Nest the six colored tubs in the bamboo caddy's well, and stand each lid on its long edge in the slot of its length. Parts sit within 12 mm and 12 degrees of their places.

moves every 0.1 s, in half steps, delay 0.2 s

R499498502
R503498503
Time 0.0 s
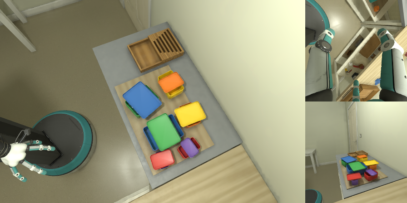C569 R372728260535592481522472407158t500410647i585472647m553573647r447573647l415472647e339570284

R507494505499500502500
R521486514498500506500
R537474528497498509500
R551464549499498510500
R557460568504498508500
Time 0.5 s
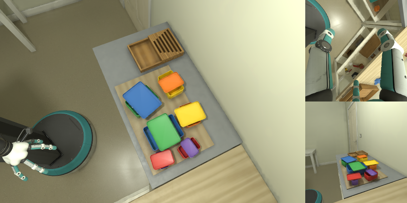C569 R375726262533592480523472407158t500410647i585472647m553573647r447573647l415472647e339569287

R554462571506496506500
R539472560508496503500
R527478550508498501500
R524480546508498501500
R526480547508496501500
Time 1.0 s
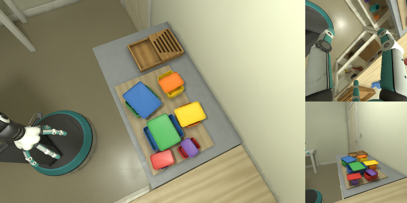C569 R387717277528595484527476407158t500410647i585472647m553573647r447573647l415472647e338563303

R524482546506496500500
R518484544508496501500
R517484542509496499500
R516484539509498499500
R515484537507498498500
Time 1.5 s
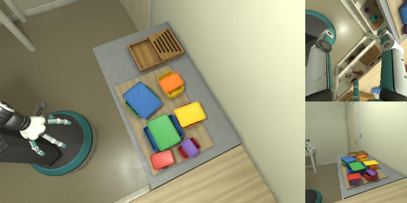C569 R392713289527596491530483406158t500410647i585472647m553573647r447573647l415472647e336561309

R515484535507496498500
R519480549510496497500
R528468579516494497500
R531458606520490496500
R529454618525488496500
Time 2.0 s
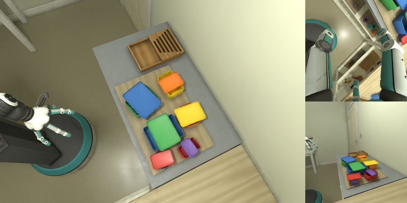C569 R397709301529596499532489406158t500410647i585472647m553573647r447573647l414472647e334559313

R525454617525488494500
R521452611525488494500
R517454599523488493500
R511464578519490494500
R507474553514492496500
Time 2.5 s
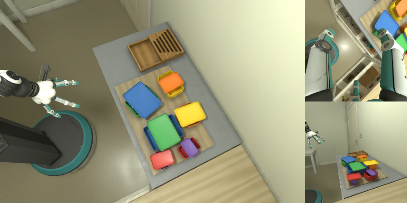C569 R404697332532592521541507409158t500410647i586472647m553573647r447573647l414472647e326556321

R504482531510496497500
R500488517507498498500
hold
hold
R501500498
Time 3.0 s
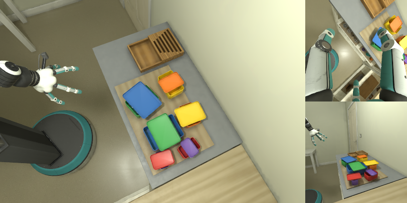C569 R405692343533589531546514412158t500410647i586472647m553573647r447573647l414472647e323555323

hold
B501499500
B506493500
B513484500
B521475499
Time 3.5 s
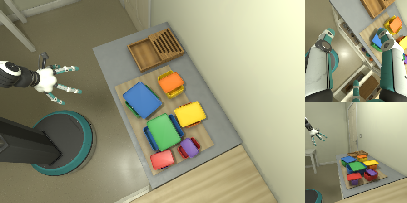C569 R406692343533589532546514412158t500410647i586472647m553573647r447573647l414472647e323555323

B527466499
B533459499
B538454500
B541451499
B542448499
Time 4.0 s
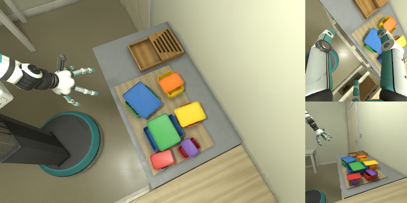C569 R427692341533589532546514412158t500410647i586472647m553573647r447573647l414472647e342555321

B541448499
B540451499
B537455499
B533460500
B527467500
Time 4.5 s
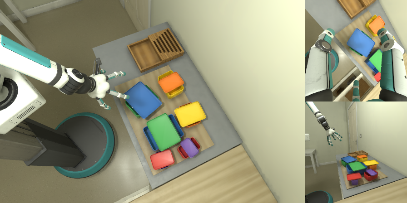C569 R462692338533589531545514412158t500410647i586472647m553573647r447573647l414472647e376555318

B520475499
B513484499
hold
hold
hold
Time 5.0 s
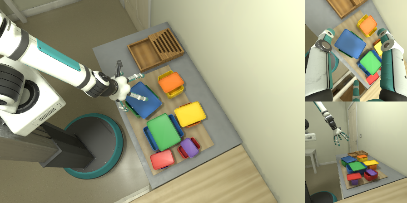C569 R480692336533589531545514412158t500410647i586472647m553573647r447573647l414472647e396555316

R498502499 B500499500
R503512499e503512499
R505522498e498524499
R501532498e498534499
R498540499e502540501
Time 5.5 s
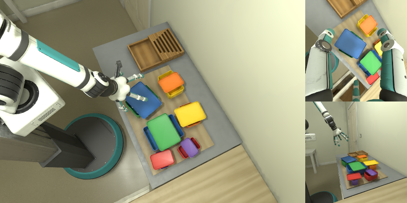C569 R480694336533589531545514412158t500410647i586472647m553573647r447573647l414472647e397556316

R497550501e508544501
R498550499e508546501
R498544499e503542499
R499540497e500542500
R500540500e500542500
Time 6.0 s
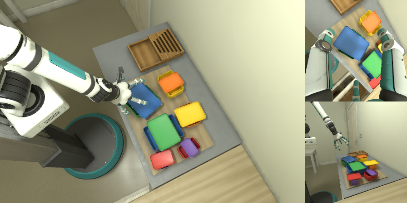C569 R480706336533589531545514412158t500410647i586472647m553573647r447573647l414472647e399567316

R500542500e502542501
R500540500e500542500
R499540497e498542499
R499540497e500542500
R498538499e498540499
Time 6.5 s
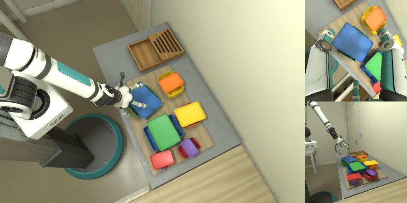C569 R480717336533589531545514412158t500410647i586472647m553573647r447573647l414472647e399578316

R500538500e498540499
R500542500e500542500
R500542500e502544501
R498540499e498542499
R499540497e498542499
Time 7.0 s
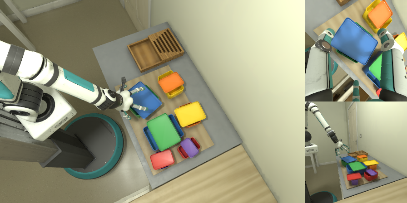C569 R480728336533589531545514412158t500410647i586472647m553573647r447573647l414472647e399589316

R499540497e498542499
R500534500e494540500
R500522500e487532500
R500510500e492518499
hold
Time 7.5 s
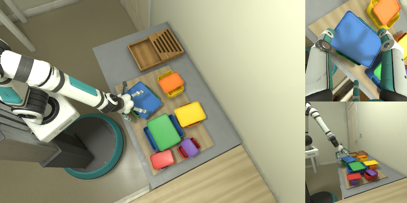C569 R480738336533589531545514412158t500410647i586472647m553573647r447573647l414472647e398600316

hold
hold
hold
Rt500496498i498501500m502503498r501498500l502501500
Rt500484491i493502502m508511493r504494502l507502502
Ri483506505m509512492r510486505l517506505
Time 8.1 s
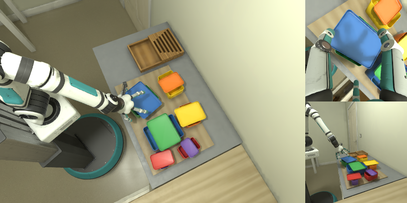C569 R480739336533589531545514412158t500410647i586472647m553573647r447573647l414472647e397602316

Ri483506504m508511492r511486504l517505504
Ri483506504m507510492r511486504l517506504
Ri483505502m506508493r511485502l517506502
Ri483505501r510485501l517506501
Ri483505500r510485500l517505500
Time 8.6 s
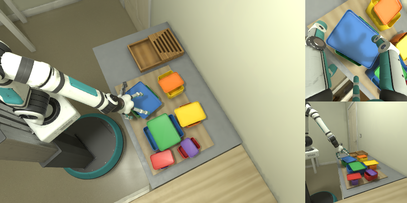C569 R480739336533589531545514412158t500395638i568478651m563586638r458558651l432478651e397602316

Ri483506499r510485499l517505499
Ri485505498r511486498l517505498
Ri488504498r509488498l514505498
Ri491503497r507491497l511504497
R498502499t500499499i494502497r505494497l507502497
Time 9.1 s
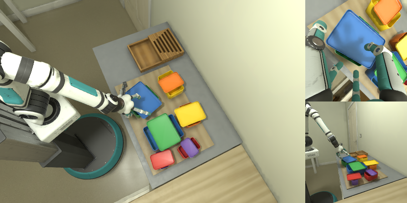C569 R480739336533589531545514412158t500394638i543486651m567591633r473536652l457486652e397602316

R497514503t500498499i495502497r503495497l505502497
R494530506t500497499i496501498r502497498l504501498
R496536505t500497499
R499536502t500497499
R500528500
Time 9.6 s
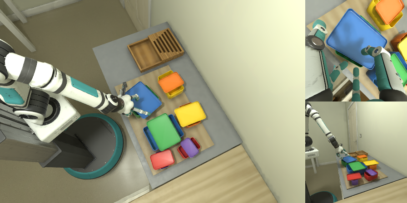C569 R479742337533589531545514412153t500392637i532490647m567592633r481526647l470490647e400603317

R502520501
R508510507t500501500
R514504515
R523502521
R528504524t500499500
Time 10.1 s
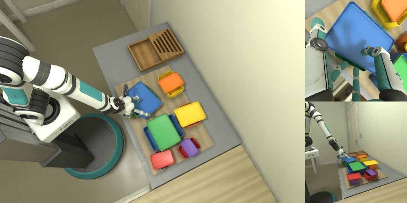C569 R480749338533589531545514412154t500389636i531490647m567592633r482525647l471490647e408605317

R531508528
R527510526
R516514516t500502501
R505516504
R500516500t500501500
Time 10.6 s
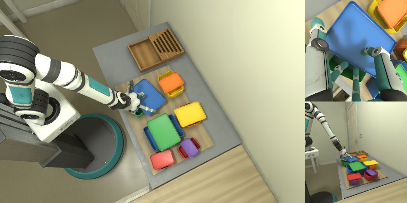C569 R487751344533589531545514412154t500389636i531490647m567592633r482525647l471491647e414608320

R503512503t500499499
R508508507503500497500t500498499
R511500510506500496500
R506496506507500492500
R499492502508500488500t500501501
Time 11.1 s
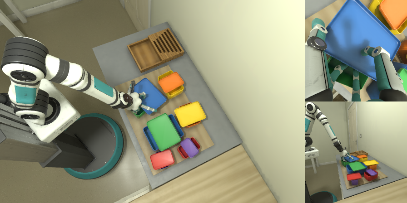C569 R489755346534589532545515412154t500390636i531490647m567592633r482525647l471490647e418610321

R497492497511500487500
R497490497513500486500
R497490497517500482500t500502501
R495488496520500479500t500501500
R498492495513500486500
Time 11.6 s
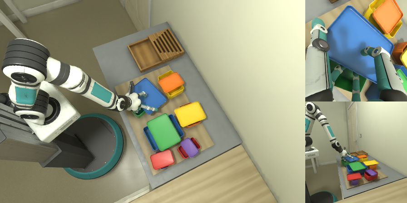C569 R490753347542582540547518413154t500390636i531490647m567592633r482525647l471491647e419610319

Rt500498499
Rt500498499
hold
Rt500501501
Rt500501500
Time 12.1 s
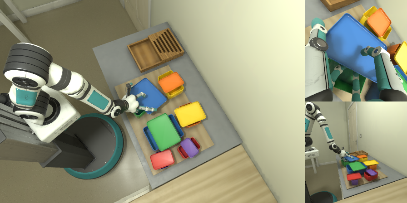C569 R489752347550573547549521415154t500389636i531490647m567592633r482525647l471491647e420611317

R498498499
R498496499t500501500
Rt500499500
hold
hold
Rt500501500i493502501r504495500l506502500
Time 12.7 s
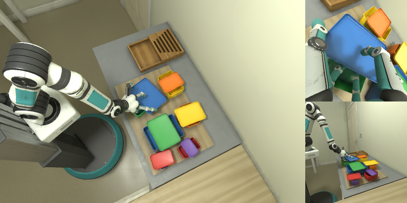C569 R489751347549573547549521415154t500390636i531490647m567592633r482525647l471491647e420611317

Ri488504497
Ri487504496
Rt500499499i485505493l503501499
Ri487504494
Ri489504495
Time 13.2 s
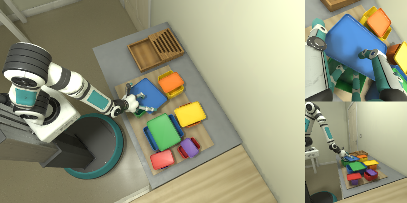C569 R489751347549573547549521415150t500391636i520493644m567592633r485521647l476492647e420611317

Ri490504495
Ri490503495
Ri490503495
Ri490503495
Ri490503494
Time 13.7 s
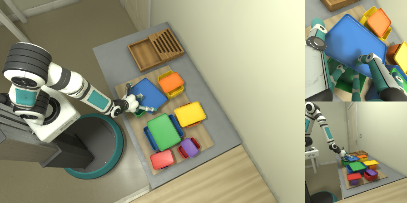C569 R489751347549573547549521415150t500390636i503499637m567592633r485520647l477492647e420611317

Ri491503493
Ri491503493
Ri490503491
Ri491503491r501499499
Ri491503491l503499500
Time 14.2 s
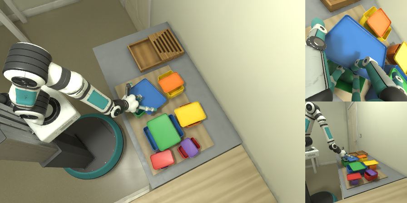C569 R489751347549573547549521415150t500390636i491503629m567592633r485520647l476493647e420611317

Rr503497498l504498500
Ri494502493r505497497l506498499
R498498499i496502495r507496497l508498498
R498492499
R499482502501500498500
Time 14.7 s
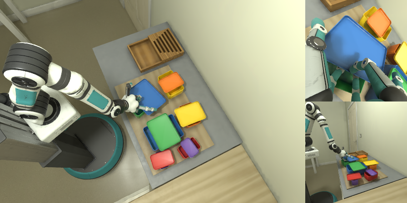C569 R489751347549573547549521415150t500390636i488504627m567592633r484520646l475492648e420611317

R504466514500496494500i502499502r502500501l501500499
R513454530499488489500i503499503l501501498
R528448560495472483500i503499503r503499500l501501497
R541450588488454479500r505498499l503500497
R547456603481440474500i498501498r506497498l504500498
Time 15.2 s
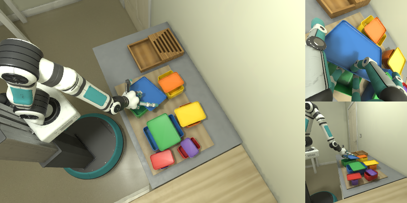C569 R491744351550571549555518418150t500390636i492503630m567592633r484521648l475493647e415609318

R549462604476430473500i494502494r506496497l506499499
R548468601472426471500
R546470599469426468500
R544470598468428465500i495502495r499500499l501500501
R543468597466430463500i492503492l501499501
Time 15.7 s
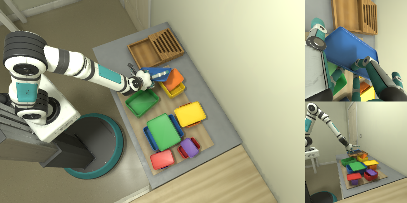C569 R503734379534572560592486463149t500390636i493502631m567592633r486520647l476493646e417610325

R542470599465432460500i490504490r499499498
R542470599464434458500i490504489r502498498l504499499
R543470602463436455500i491503490r504498498l506499498
R543468602461438453500i494502493r508497498l508499496
R542468604462440451500
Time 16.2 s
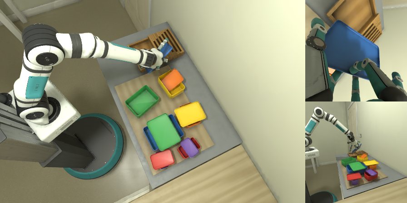C569 R515727406525581553582453533151t500390636i488504626m567592633r482521647l474492648e423616337

R544468604463442449500
R544470606461446446500i505498505r505499500l503500499
R545472609460448444500i507497507r507498499l504500499
R546480611462452445500i509496509r509498499l505500499
R549490610466456446500i508496508r509498498l506500498
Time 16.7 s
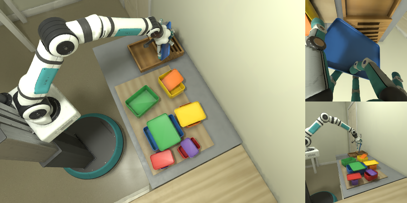C569 R527719434539583539525449583150t500390636i489504626m567592633r484520647l475492647e427625352

R548510601475466455500i503497504r507498497l506500498
R544528587484476467500i496500499r503498497
R533544558492486480500
R521548531498494489500
R509538510499498496500
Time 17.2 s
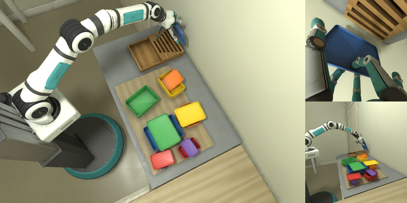C569 R540721462558574536479471593148t500390636i497500635m567592633r489520646l479493646e432644369

R503522499r497500500l497500500
R501510496r495499500l496500500
Rr494499501l495499501
R499502496i496501497l497499500
R499500496i496501497r500499500l500499500
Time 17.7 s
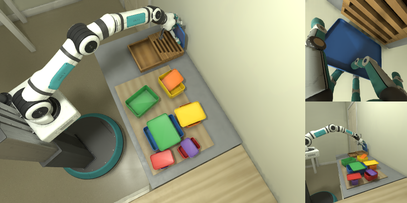C569 R542729465559572536477473593150t500390636i494501634m567592633r484520647l475493647e435653373

Ri496502496r503500500l502500500
Ri496502496r507500499l506501499
Ri495502496r510501498l507501499
Ri495502495r511500497l509501498
Rr512499496l510500498
